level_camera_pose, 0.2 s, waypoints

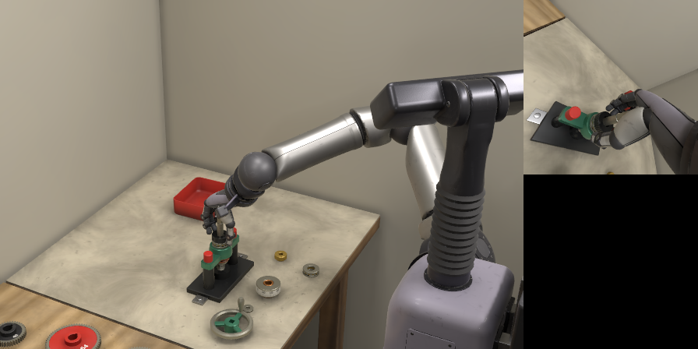R -73 891 1376, 1 100 0, -67 0 74, 42, tips 13 11 105, 17 67 105, 3 66 105, -11 65 102. Base. Camera 1848, 1 48 88, 100 -1 0
R482723594501600500433500574042t500500500i500500500m500500500r500500500 B500500500

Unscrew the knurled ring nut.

R482723594501600500433500574029t500506500i500492500m500492500r500491500
